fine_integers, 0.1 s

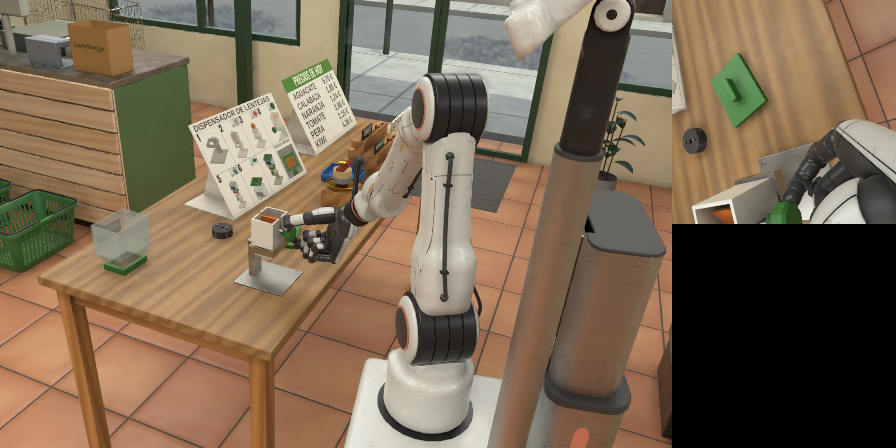R 431 -390 139, 96 16 -23, -12 -50 -86, 17, tips 23 39 155, 25 91 156, 9 64 89, -14 61 80, -31 59 73. Base. Camera 89 829 851, 16 -87 -47, -98 -20 4
43109,-39004,13927,-18146,8861,-13064,1717,2347,3903,15454,2533,9143,15583,888,6357,8873,-1397,6079,7957,-3090,5926,7260,0,0,0

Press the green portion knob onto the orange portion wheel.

43195,-38978,13869,-18152,8896,-13050,246,2513,5677,14863,2786,7402,14769,891,6360,8864,-1436,6054,7978,-3013,5878,7310,5,0,3
